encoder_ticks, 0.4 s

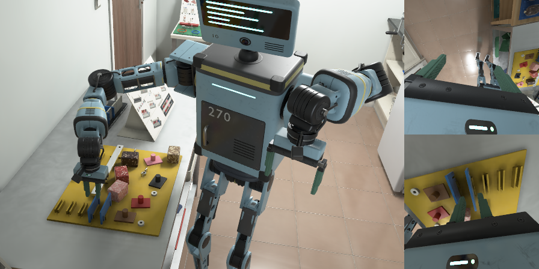R joints 83 52 -94 89 -99 75 14, 474 -337 106, 0 -1 -100, 41 -91 1, 28. L joints -26 144 38 74 133 -93 19, 479 354 506, 0 0 -100, 0 -100 0, 110. Torso joints 517. Base. Camera 1300 545 1130, -74 -40 -54, -52 85 7
2998,2639,974,3061,921,2900,2210,28,1747,3691,2479,2888,3566,993,2259,110,517,0,0,2048

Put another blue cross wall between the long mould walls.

2982,2634,970,3053,910,2883,2211,28,1746,3691,2480,2887,3567,993,2259,110,517,0,0,2048
